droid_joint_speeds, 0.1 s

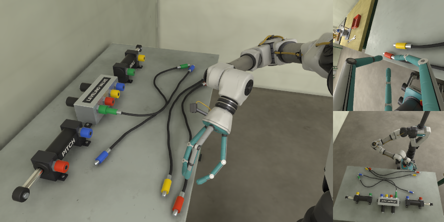R joints 37 66 -49 137 -109 46 -6, 382 -12 69, 31 71 -64, -25 -59 -77, 39, tips 0 -26 200, 23 13 200, -22 13 200. Torso joints 300. Base. Camera 340 445 644, 19 -77 -61, -97 -24 0

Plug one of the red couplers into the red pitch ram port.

[-0.02, -0.03, -0.01, 0.01, -0.06, 0.01, 0.04, 0.78, 0.000, 0.000, 0.000, 0.000, 0.000, 0.000, 0.000, 0.000, 0.000, 0.000, 0.000, 0.000, 0.00]
